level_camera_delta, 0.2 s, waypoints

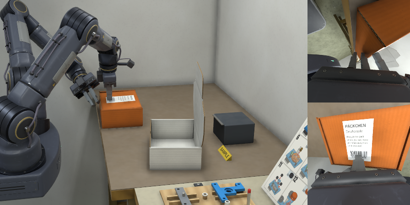R -179 523 1612, -3 98 21, 19 21 -96, 0. L -242 550 1626, 50 53 -69, 81 -56 16, 12. Base. Camera 1459, 0 32 95, 100 0 0

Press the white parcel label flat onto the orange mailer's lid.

R496504500500500500501 L501499500499501499501 B500500500
